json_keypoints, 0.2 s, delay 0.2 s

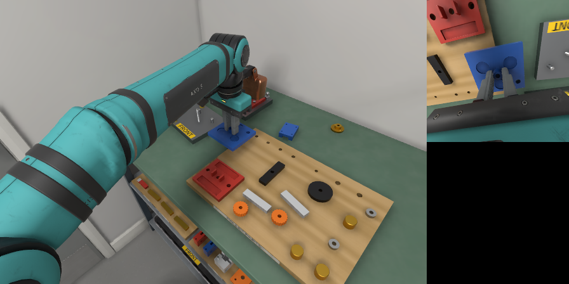R 695 322 91, 0 -1 -100, -16 99 -1, 18. Camera 359 -127 560, 38 63 -68, 81 -58 -8
{"arm": {"points": [694.4, 322.2, 211.5, 697.9, 303.0, 91.6, 692.0, 340.1, 91.4]}}

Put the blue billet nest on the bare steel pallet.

{"arm": {"points": [688.1, 434.4, 237.4, 689.0, 424.9, 117.3, 686.7, 444.9, 117.4]}}
